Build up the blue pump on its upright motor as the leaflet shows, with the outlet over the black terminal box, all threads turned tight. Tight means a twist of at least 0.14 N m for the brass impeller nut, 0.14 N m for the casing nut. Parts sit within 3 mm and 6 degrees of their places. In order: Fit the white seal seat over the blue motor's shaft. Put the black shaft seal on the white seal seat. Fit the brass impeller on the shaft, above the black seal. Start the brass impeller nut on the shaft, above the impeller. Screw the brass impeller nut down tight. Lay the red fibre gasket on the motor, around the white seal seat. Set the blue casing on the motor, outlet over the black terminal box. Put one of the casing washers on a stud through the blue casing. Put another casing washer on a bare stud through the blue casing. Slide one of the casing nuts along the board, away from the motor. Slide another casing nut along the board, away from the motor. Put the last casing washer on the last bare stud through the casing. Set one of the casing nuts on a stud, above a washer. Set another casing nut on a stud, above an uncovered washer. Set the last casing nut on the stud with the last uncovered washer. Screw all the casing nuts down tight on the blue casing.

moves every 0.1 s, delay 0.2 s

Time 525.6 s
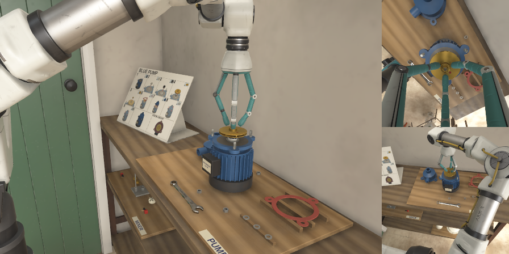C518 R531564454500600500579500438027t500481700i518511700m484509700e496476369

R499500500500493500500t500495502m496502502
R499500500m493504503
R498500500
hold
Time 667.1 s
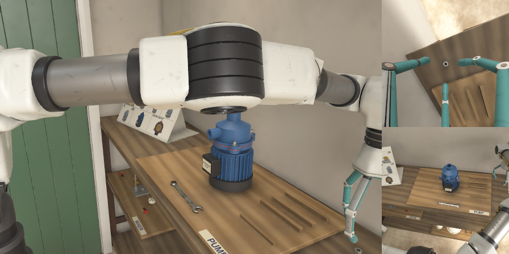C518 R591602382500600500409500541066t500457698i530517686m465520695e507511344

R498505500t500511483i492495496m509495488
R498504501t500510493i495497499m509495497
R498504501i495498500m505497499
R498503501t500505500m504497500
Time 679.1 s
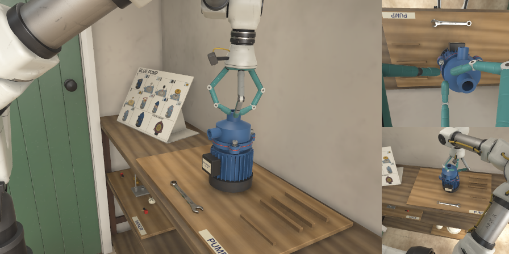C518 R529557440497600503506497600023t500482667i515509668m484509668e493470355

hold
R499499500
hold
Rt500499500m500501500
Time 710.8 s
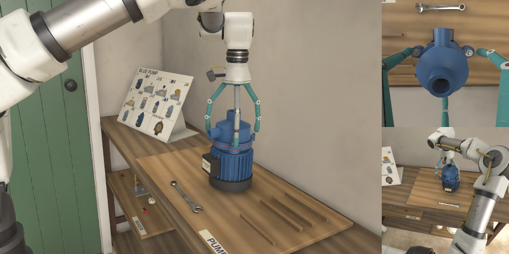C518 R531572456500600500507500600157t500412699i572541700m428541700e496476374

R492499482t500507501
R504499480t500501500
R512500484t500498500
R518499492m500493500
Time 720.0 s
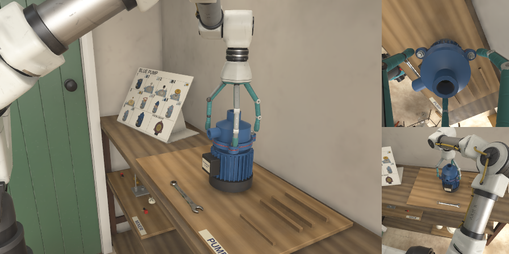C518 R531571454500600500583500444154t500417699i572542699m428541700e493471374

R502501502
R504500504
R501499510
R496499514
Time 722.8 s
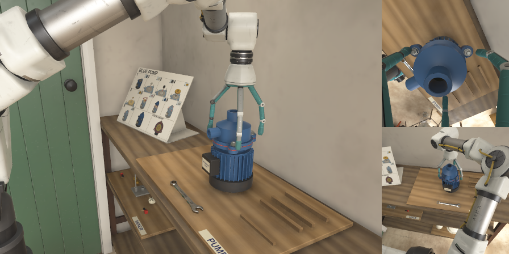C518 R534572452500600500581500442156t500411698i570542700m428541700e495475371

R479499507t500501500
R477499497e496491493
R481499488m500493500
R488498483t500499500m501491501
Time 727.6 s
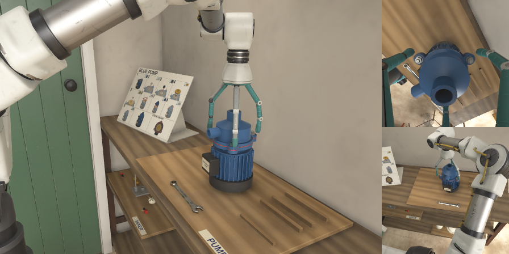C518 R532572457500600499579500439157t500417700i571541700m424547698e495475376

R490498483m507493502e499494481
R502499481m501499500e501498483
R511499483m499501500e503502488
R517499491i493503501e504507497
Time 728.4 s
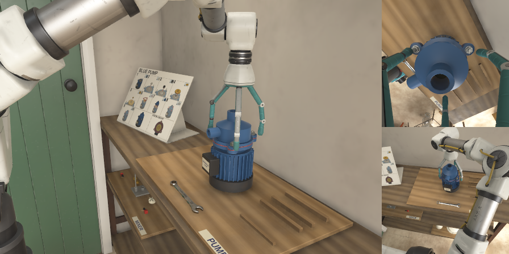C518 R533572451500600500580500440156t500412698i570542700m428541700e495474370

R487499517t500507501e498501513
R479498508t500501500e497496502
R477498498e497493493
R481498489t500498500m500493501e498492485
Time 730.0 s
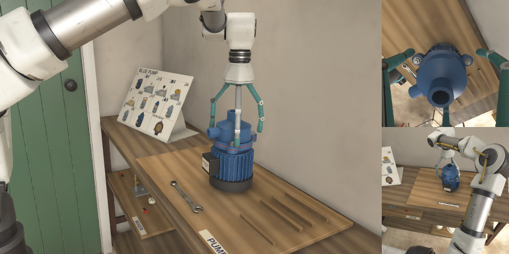C518 R532572457500600499579500439154t500418700i571541700m427547699e495475376

R489499483m504490502e500495482
R502499481m501498500e502499482
R511499483i498501501m500501500e504504487
R517499491e505508497
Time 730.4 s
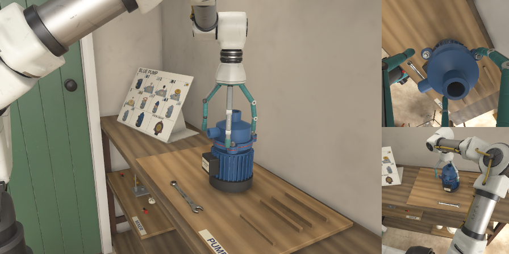C518 R527571453500600500580500439154t500418700i576540699m428540700e494472372

R519500501i491503502e505511507
R514500513i498500500
R508499521
R498499521i501499500
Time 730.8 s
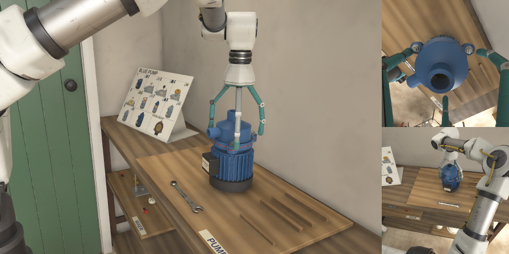C518 R533572451500600500580500440156t500413699i571542700m428541700e495473370

R488499517t500506501
R479498507t500501500
R477498498
R481498489t500499500m501493501e497491486
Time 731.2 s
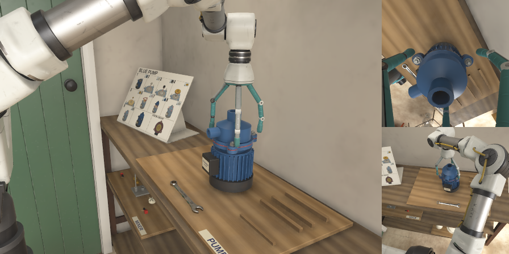C518 R532572457500600499579500439154t500418700i572541700m428547699e495475376

R489498483m503490502e499493482
R502499481m501497501e501498483
R511499483m500499500e504504487
R517500491i494503501m499501500e505508497
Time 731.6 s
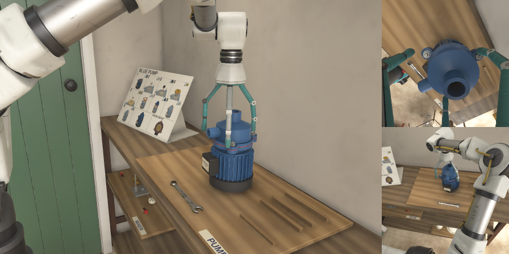C518 R527571453500600500580500439154t500417700i575540699m429541700e494472372

R519500500i491503501e506511507
R514499513i497500500e504511516
R508498521i500499500e502510520
R498499522i502500500e499505519
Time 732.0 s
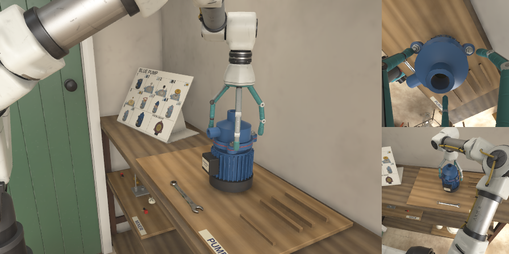C518 R533572451500600500580500440155t500414699i570542700m428541700e495473370

R488499517t500506501e498501513
R479498507t500501500e497495502
R477498498m501497500e497493493
R482498489t500499500e498492485
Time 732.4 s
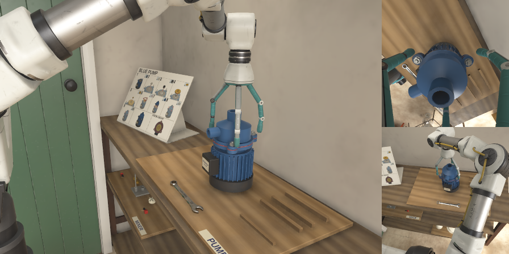C518 R532572457500600499579500439155t500418700i572542700m428547699e495475377

R489499483m503490501e500495481
R502498481m501498500e502499482
R511499483e504504487
R518500491i494502501m500502500e505508497
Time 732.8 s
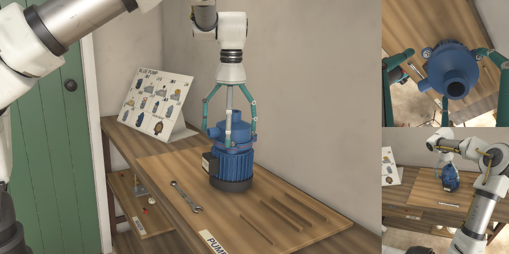C518 R527571453500600500580500439154t500417700i576540699m428540699e493472372

R519500500i491502501
R514500513i497500500
R507499520i500499500
R497498516i502500500
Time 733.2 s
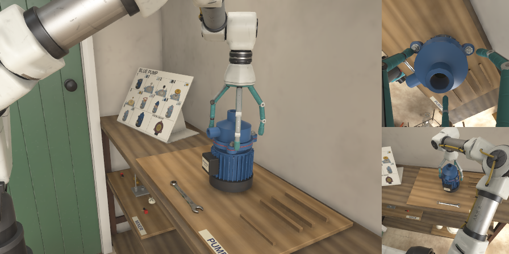C518 R533572450499600500580500440154t500415699i570542699m428542699e495473370

R490498508501503499500i501500500
R488498499t500505501
hold
Rt500501500
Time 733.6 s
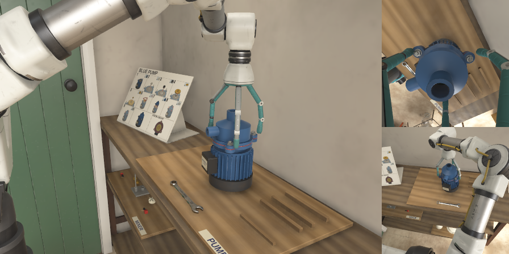C518 R532572454500600500580500440153t500417699i572542699m428542699e495475374

Rt500499500
hold
R498499501500501500500
R500499502500506500500
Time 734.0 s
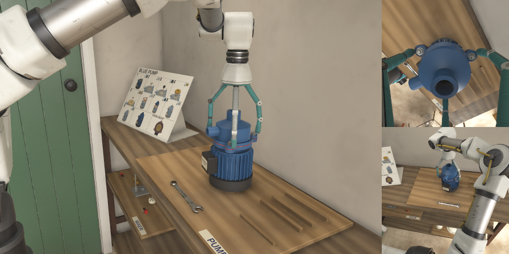C518 R531572454500600500579500439153t500418700i572542699m428542699e495474373

R502500504500510500500
R504499505500509500500
R504499505e500503509
R504499506e500503510
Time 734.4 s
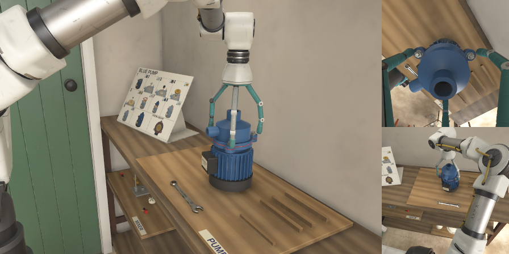C518 R532572454500600500574500433153t500417700i572542699m428542699e494474373

R502499508
R499499508
R494499507
R492498505m502498501
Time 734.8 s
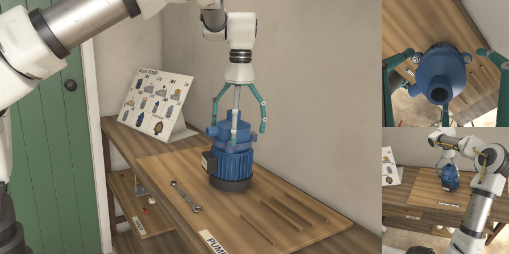C518 R533572457500600500573500431154t500417700i572542699m427543699e494474376

R490498504m503496501
R490498503m503493502
R489499501m503490502
R489499500m503489502
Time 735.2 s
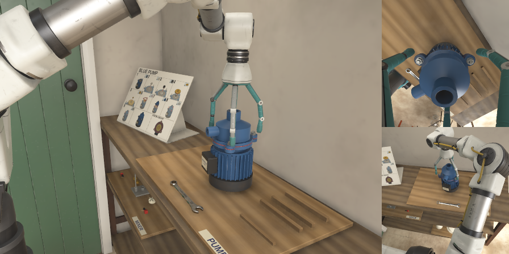C518 R532572458500600500573500432156t500417700i572542699m427549698e494474377

R489499498m504487502
R492498497m505492502
R494499494m503496501
R496499492m500503500
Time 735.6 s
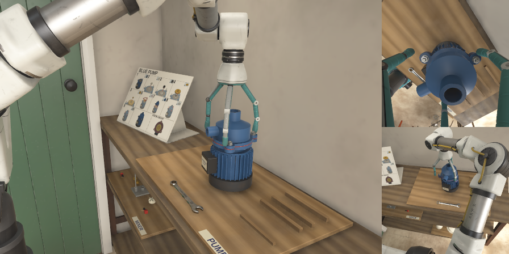C518 R528572457500600500573500431151t500417700i572542699m429537700e493473376

R497499492m498505499
R499499492m498505499
R500499492
R501499491i495502501
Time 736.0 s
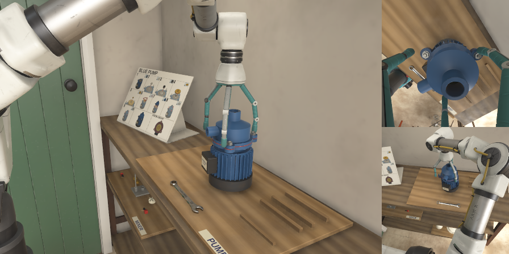C518 R527572455500600500573500431154t500417700i575540699m429539700e493472374

R503499491i493503502
R505499492i490504502
R506499494i488504502
R506499497i492500501
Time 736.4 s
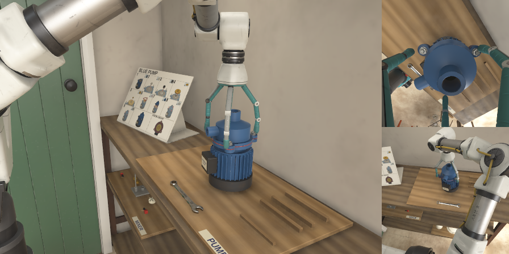C518 R529572453500600500573500432157t500417700i578541698m429541700e494472371

R506499500i499499500
R506499502i503498500
R506499504i504498499e501503508
R507498505
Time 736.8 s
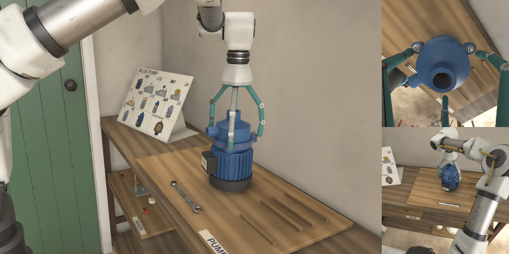C518 R531572451500600500573500431151t500416699i568543700m429541700e494473370

R507498506
R506498507t500506501
R505499508t500508502
R503499509t500509502
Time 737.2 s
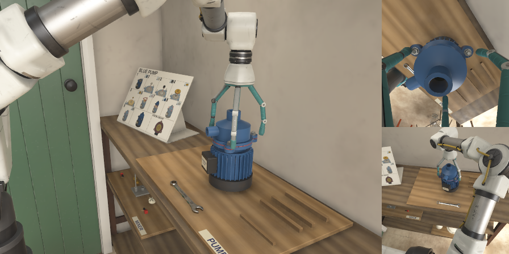C518 R533572453499600500573500432156t500411698i571541699m429541700e494473373

R499500507t500509502
R492499503
R487498498
R488498497
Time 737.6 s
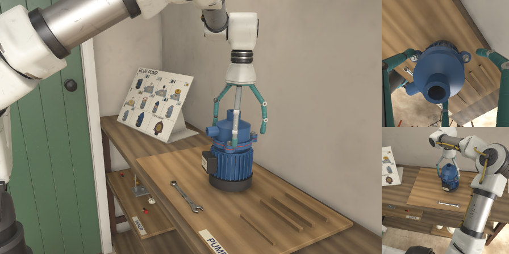C518 R534572455500600500573500431151t500419700i571541699m429541700e494474375

R493499498t500501500
Rt500500501
Rt500499500
Rt500499500
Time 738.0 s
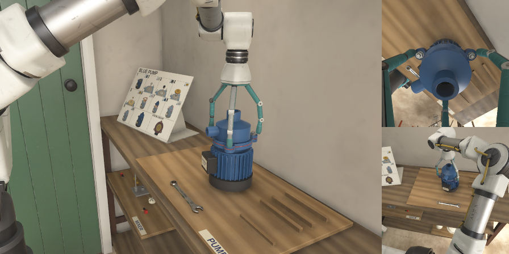C518 R531572455500600500573500431150t500421700i571541699m429541700e494473374

Rt500499499
R500499501499501500500t500498499
R502499501
R504499503
R505499504500501499500t500499500
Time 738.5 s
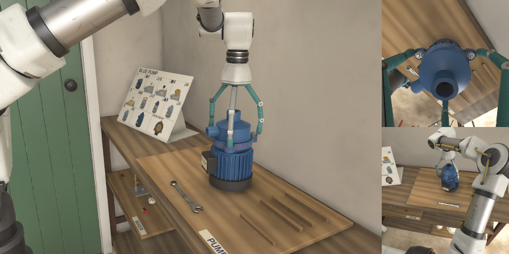C518 R531572455500600500572500431152t500418699i571541699m429541700e494473374

R505499507
R503498509
R499499509
R494499508
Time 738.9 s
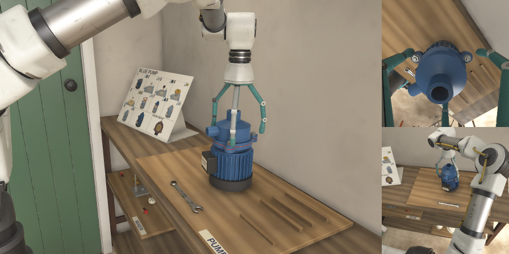C518 R534572456500600500571500430153t500417699i571541699m428542700e494474376

R491498506
R489498505m504495501
R489498503m505492501
R488498502m505490502e498497500
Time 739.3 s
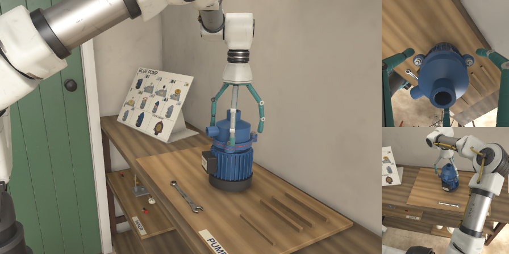C518 R532572458500600499572499430157t500417699i571541699m426548698e494475378

R487498500m505488502e498496498
R488498499m506487503e498496497
R490499496m507488503
R493499493m502497501
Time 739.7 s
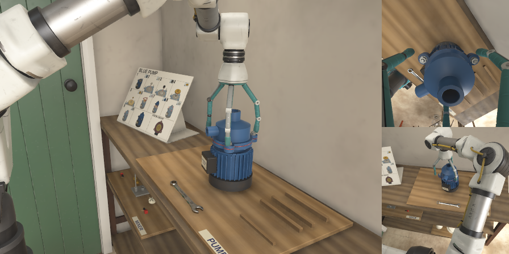C518 R529572458500600500572499431154t500417699i571541699m426542699e493473378

R495499491m498503499
R496499491m497506499
R498499491
R500499490i497503501
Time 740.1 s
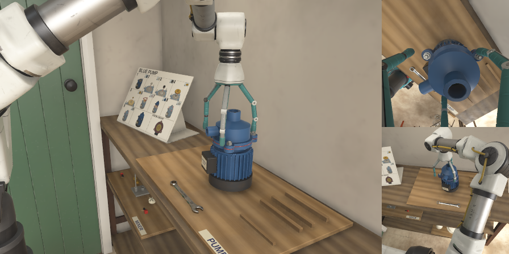C518 R527572456501600500572499430152t500417699i573540699m430538700e492471375

R503498490i495504501
R504499490
R506499491i492505502
R506499493i488504502
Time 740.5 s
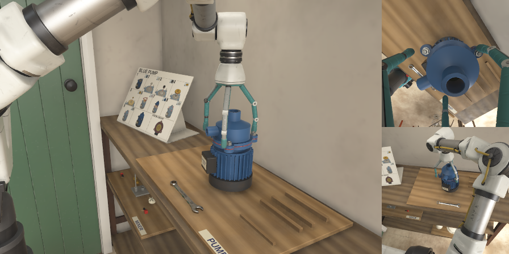C518 R527572453500600500572500431156t500417699i579537698m429541700e493471372

R507499496i487503502
R508499499i495501501
R508499502i502499500
R507499504i504498499
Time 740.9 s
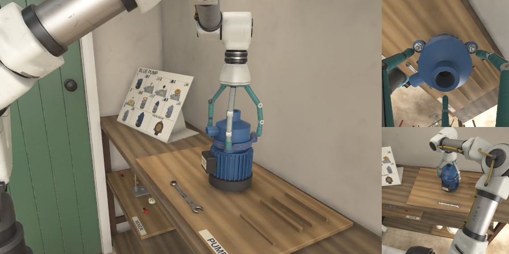C518 R530572451500600500571500430151t500417699i567544700m429541700e494471370

R506499506i504498499
R507498508
R508498511t500502501
R508498513e500504512
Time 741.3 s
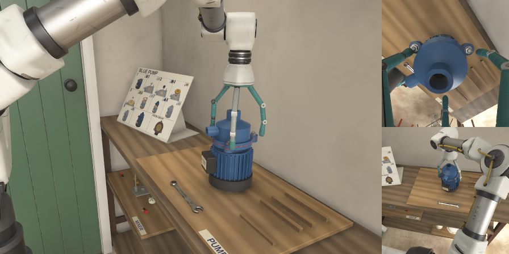C518 R532572451500600499573500431154t500416699i571541699m429541700e494473372

R506499514t500503501e499502513
R503498513t500504501
R496498508t500504501
R489499503t500504500
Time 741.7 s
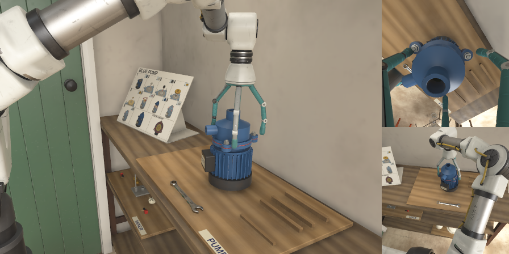C518 R533572454499600499574500433154t500416699i572541699m429541700e494474375

R488499498
hold
hold
Rt500498500
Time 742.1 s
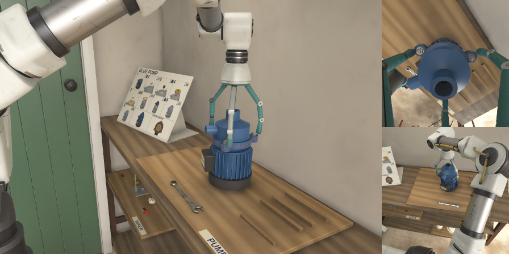C518 R531572455500600500572499431151t500420700i572541699m429541700e494473375

hold
R499497500t500496500i501501500m498501500
R499488501
R499479503501500501500i501501500
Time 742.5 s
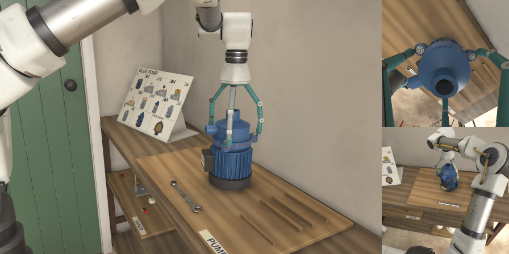C518 R531572455500600500571499430153t500418700i572541699m428541700e493472375

R498472504
R498472503500497500500
R498480503500482500500e500500501
R498490502500465500500e505507499
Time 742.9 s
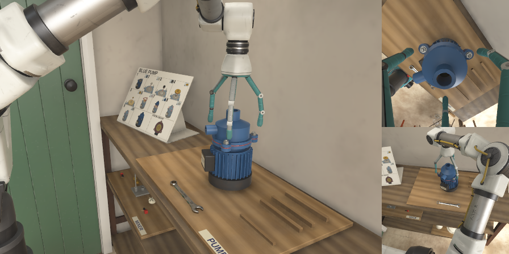C518 R531565456500600501571501430157t500415700i573542699m427542700e493471374

R498497501500453500500e509513496
R499500500500449500500
R499500500500448500500
R499499501500448500500e510517495
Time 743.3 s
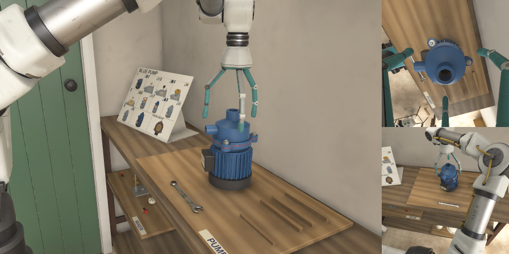C518 R531561456499600500594501467157t500415700i573542699m427542700e493472373

R498499501500448499500
R498499501500448499500e508514497
R498499500500448500500
R499499500500449500500e507513498
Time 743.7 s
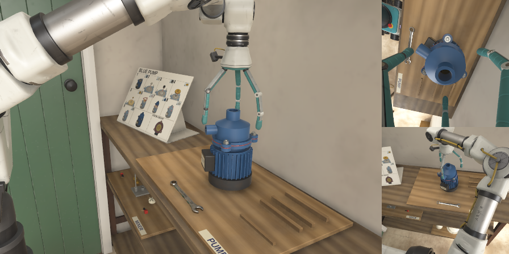C518 R531561456500600500595500531157t500415700i573542699m427542700e497477371

R499499501500449500500
R498500501500451500500t500502500i499499500m502499500
R498510500500466500500t500506501i492495502m508496502e506513499
R499520500t500501500i499499500m501499500e505512500
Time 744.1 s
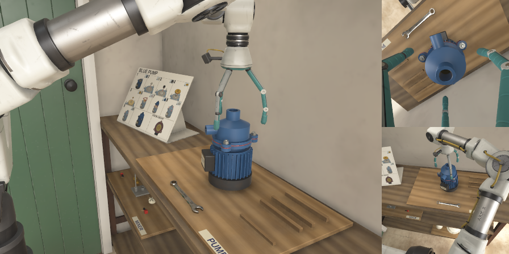C518 R531561456500600500557500582157t500415700i573542699m427542700e499482369

R499524500
R498521501m497502499
R498513501
hold
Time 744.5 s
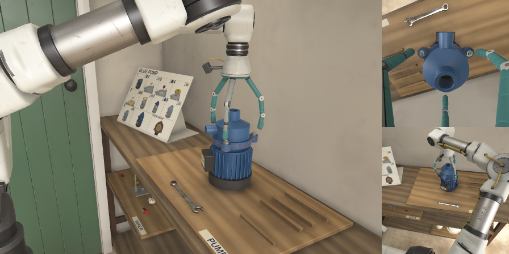C518 R531568456499600500537500593152t500417700i571541700m429541700e501486369

hold
hold
R497501499
R495502498500499499500
R495502495
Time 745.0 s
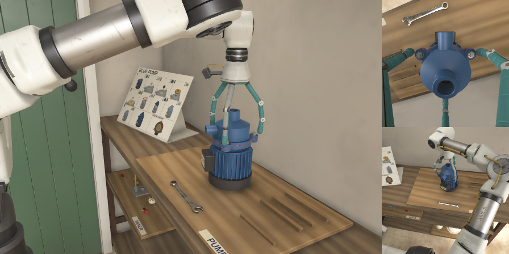C518 R531571456500600500537500593153t500417700i571541699m429541700e502488369

R496500493
R499499492
R502499492
R505499496
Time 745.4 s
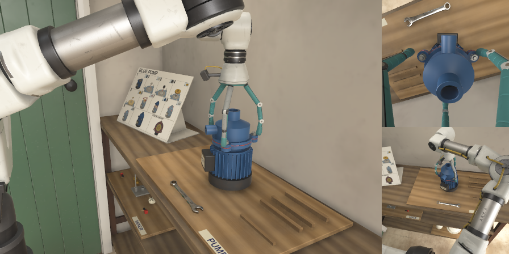C518 R530572454500600500537500593153t500417700i571541699m429541700e502488367

R507499500
R508499503
R507499505i495500501
R506499506i492501502
